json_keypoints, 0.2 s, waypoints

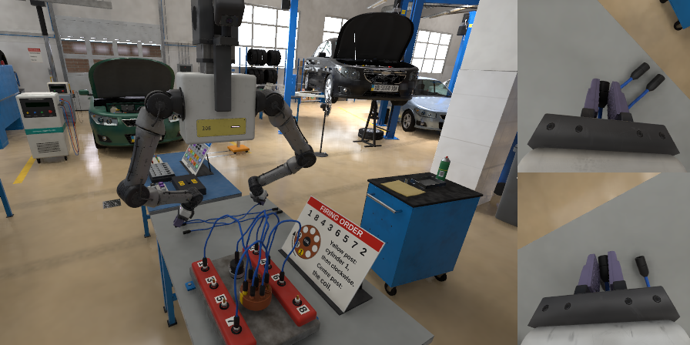R -109 -192 63, -8 -51 -86, -99 16 0, 17. L -188 319 63, -32 41 -85, 78 62 0, 16. Base. Camera 1182 -300 849, -85 37 -37, 38 92 4
{"right": {"points": [-99.1, -130.3, 165.5, -90.6, -194.5, 62.8, -126.8, -188.7, 62.8]}, "left": {"points": [-149.7, 269.7, 165.7, -174.0, 330.0, 63.3, -202.5, 307.5, 63.2]}, "base": [0.0, 0.0, 0.000]}

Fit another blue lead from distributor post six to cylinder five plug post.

{"right": {"points": [-36.2, -156.7, 215.7, -30.4, -185.3, 98.9, -50.2, -182.5, 98.9]}, "left": {"points": [-85.2, 269.0, 215.4, -91.5, 297.7, 98.6, -108.7, 287.0, 98.7]}, "base": [0.1, 0.3, -0.001]}
